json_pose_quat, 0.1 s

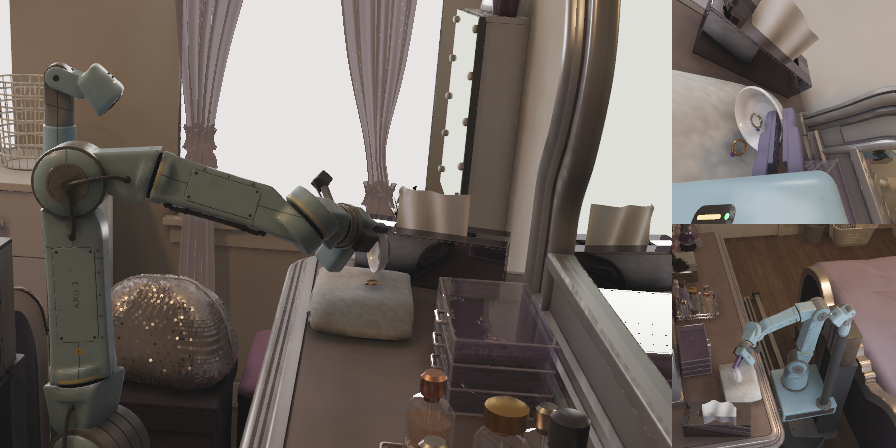R 444 233 142, 56 78 -26, 50 -8 86, 5. Base. Camera 438 -1130 537, -4 96 -27, 100 6 6
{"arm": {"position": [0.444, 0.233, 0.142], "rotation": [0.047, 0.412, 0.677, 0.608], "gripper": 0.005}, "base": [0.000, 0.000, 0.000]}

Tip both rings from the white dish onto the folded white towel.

{"arm": {"position": [0.432, 0.243, 0.142], "rotation": [0.096, 0.354, 0.692, 0.622], "gripper": 0.000}}
